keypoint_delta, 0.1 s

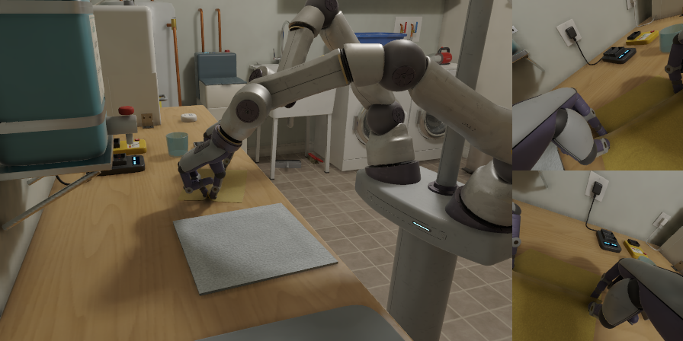R -97 385 1001, -1 98 -18, -98 3 21, 0, tips 19 43 135, 23 59 136, 5 32 78, -11 28 70. L -119 383 824, 3 98 17, 100 -3 -5, 0, tips 18 -30 136, 22 -46 135, 6 -32 87, -11 -28 77. Camera 398, 0 37 93, 100 0 0

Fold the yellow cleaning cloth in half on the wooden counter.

R500506500500500500500500500t499509497i499493497m500500500r500500500 L500507500499500500499500500t500485497i499510495m500501495r500501495
